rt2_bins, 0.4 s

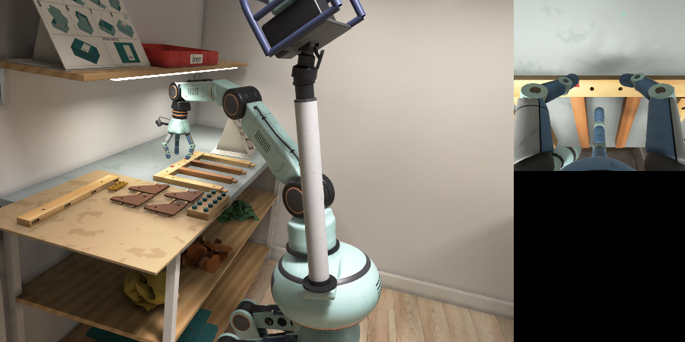R 554 -297 58, 0 0 -100, -49 -87 0, 69, tips 0 -43 147, 37 21 146, -37 21 147. Base. Camera -146 1157 534, 23 -92 -31, -95 -28 12

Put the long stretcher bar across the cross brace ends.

0 141 193 135 129 125 128 131 128 128 128 128 128 128 128 128 128 128 128 128
